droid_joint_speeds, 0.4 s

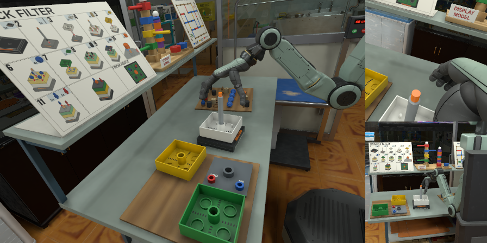R joints -22 15 121 4 -91 29, 586 263 163, 2 38 -92, 100 4 4, 115, tips 20 -24 141, 27 137 142, 5 137 143, -16 137 139. Torso joints 676. Base. Camera 316 914 494, 50 -70 -50, -85 -52 -12

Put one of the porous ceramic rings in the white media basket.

[0.19, 0.24, 0.24, 0.04, -0.36, -0.39, 0.00, 0.000, 0.000, 0.000, 0.000, 0.000, 0.000, 0.000, 0.000, 0.000, 0.000, 0.000, 0.000, 0.000, 0.000, 0.000, 0.000]
